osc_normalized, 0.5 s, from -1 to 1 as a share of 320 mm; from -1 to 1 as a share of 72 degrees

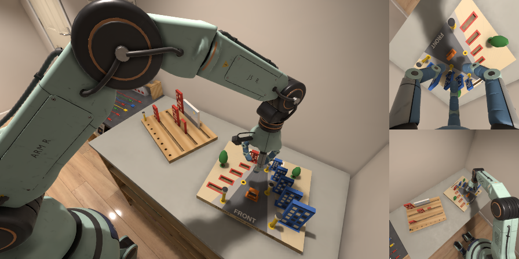R 489 -310 217, -6 -1 -100, 93 35 -6, 38, tips 0 -28 147, 23 13 146, -23 13 146. Base. Camera 98 -377 683, 57 47 -67, 62 -79 -3

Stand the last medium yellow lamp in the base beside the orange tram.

[0.039, 0.455, -0.039, 0.003, -0.007, 0.152, 0.47, 0.000, 0.000, 0.000, 0.000, 0.000, 0.000, 0.000, 0.000, 0.000, 0.000, 0.000, 0.000]
